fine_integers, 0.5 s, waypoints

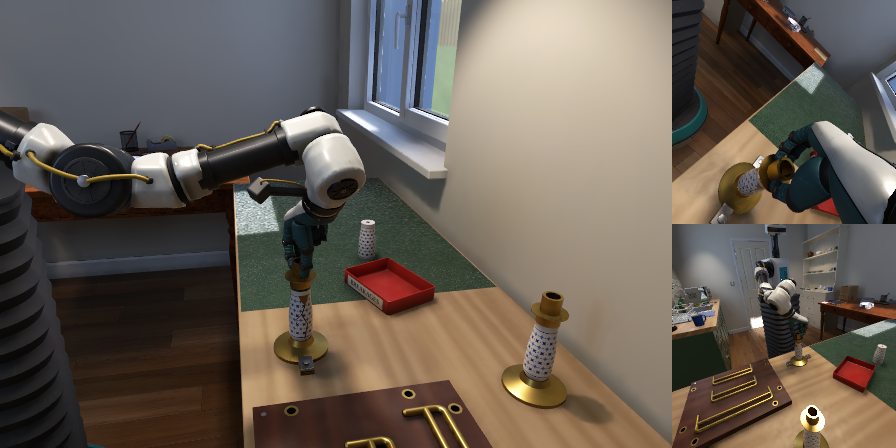R 546 -367 167, -1 0 -100, 13 99 0, 23, tips 14 28 124, 24 67 125, 6 66 125, -10 43 56, -22 41 51. Base. Camera 243 -1007 526, 47 80 -37, 87 -49 2
54597,-36661,16689,-2100,-31290,-52,2325,1449,2812,12387,2390,6657,12499,582,6617,12497,-1003,4302,5570,-2186,4150,5105,0,0,0

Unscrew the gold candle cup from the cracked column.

54476,-36678,16670,-13662,-28257,59,2926,1452,2550,12376,2384,6924,12497,507,6896,12493,-1003,4202,5670,-2123,4073,5128,-6,-6,1
